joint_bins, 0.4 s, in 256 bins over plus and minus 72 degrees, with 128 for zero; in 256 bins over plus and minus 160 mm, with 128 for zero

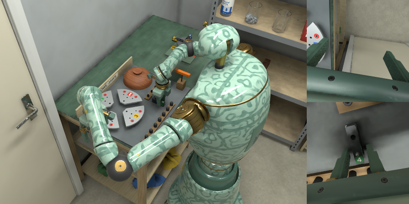R joints 82 11 -84 113 115 -124 -43, 366 10 30, 0 -1 -100, 9 -100 1, 34. L joints 64 75 -32 113 150 -149 94, 422 420 169, -1 0 -100, -1 100 0, 110. Torso joints 249. Base. Camera -203 908 1178, 38 -56 -74, -81 -59 2

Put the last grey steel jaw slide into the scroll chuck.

129 128 128 128 129 128 129 0 128 128 128 128 128 128 128 255 128 128 128 128
